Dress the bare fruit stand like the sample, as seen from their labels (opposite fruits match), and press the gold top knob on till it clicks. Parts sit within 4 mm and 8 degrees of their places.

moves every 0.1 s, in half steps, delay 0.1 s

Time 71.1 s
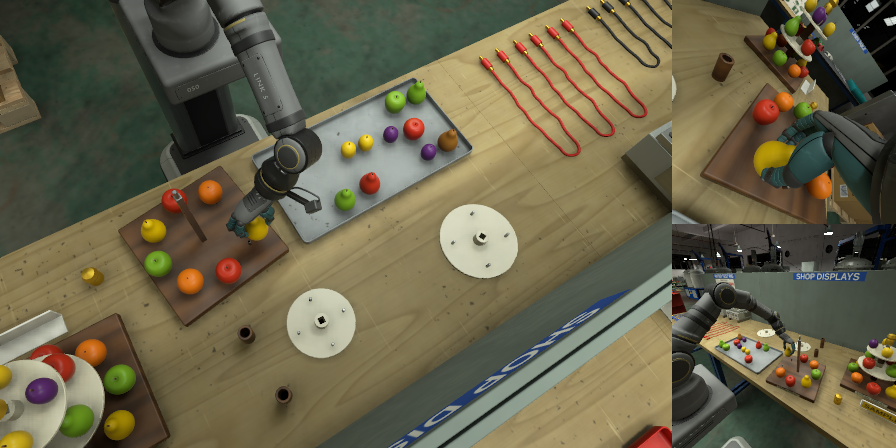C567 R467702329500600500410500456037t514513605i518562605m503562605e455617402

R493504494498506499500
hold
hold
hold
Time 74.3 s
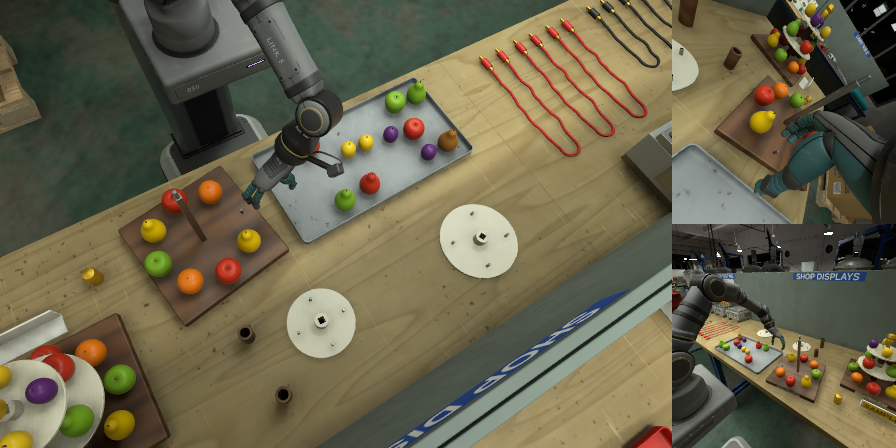C567 R480694347500600505416503446066t513500605i518578605m503578605e454608410

R605504623498468499500
R607504621500466500500
R608506619500466500500
R608506619500466500500
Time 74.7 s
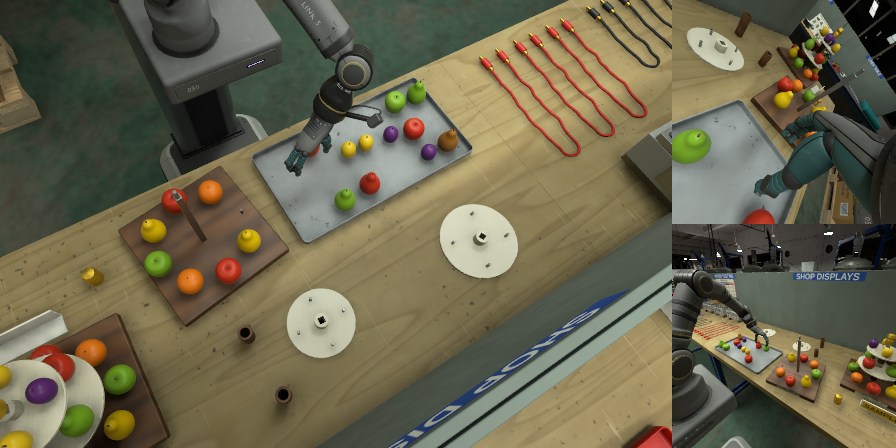C567 R498694368499600503428502431066t513499605i518579605m503578605e458605420

R606506621498468499500
R606506621499468498500
R606506621499468498500e538524535
R608506619499466498500e542532535
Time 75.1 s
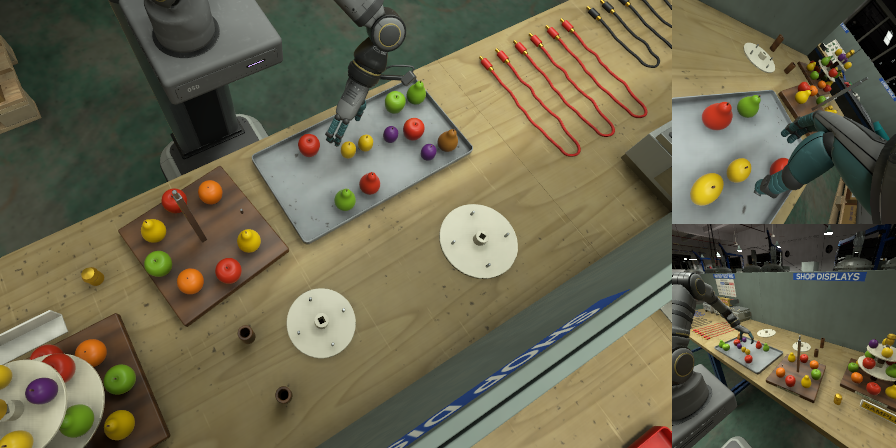C567 R516695388499600502442501419066t513500605i518579605m503578605e464607428

R606506619499466498500
R606506619499468498500
R601508615499468498500
R587518599499472498500
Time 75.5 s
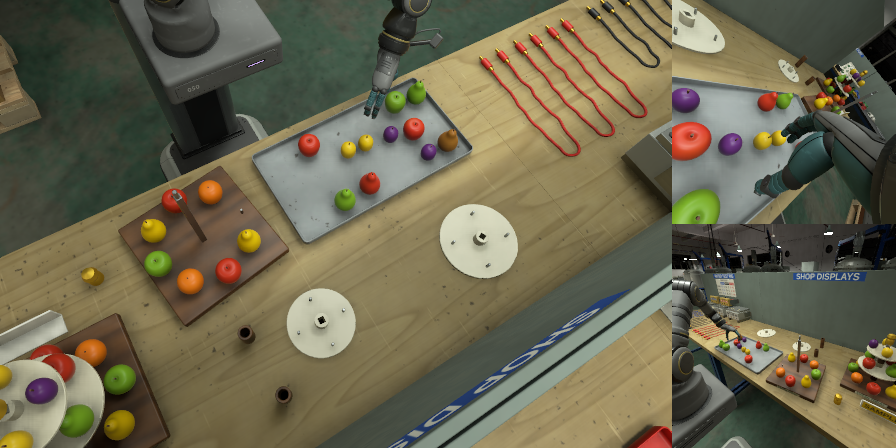C567 R534697408499600501459500409066t513500605i518579605m503578605e472613434

R566530576499476498500
R539526546
R519516522501492498500
hold
